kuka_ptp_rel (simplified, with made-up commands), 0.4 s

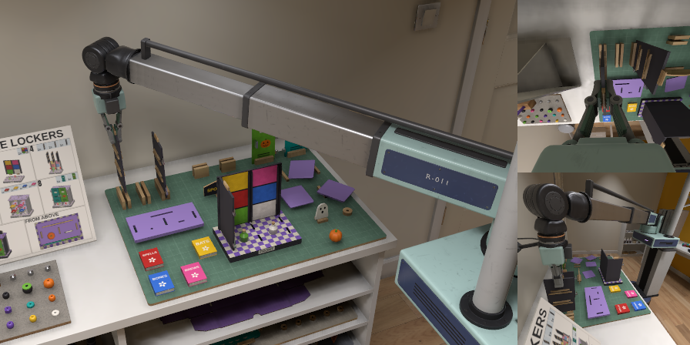R joints -39 93 270 285 -1 -94 39, 840 629 220, -1 -2 -100, 0 -100 2, 4. Torso joints 699. Base. Camera -615 860 1095, 75 -33 -57, -39 -92 1

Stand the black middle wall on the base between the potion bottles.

PTP_REL {A1 0.17, A2 1.74, A3 -11.7, A4 -11.7, A5 -0.01, A6 -1.71, A7 -0.20}
GRIP(0.0)
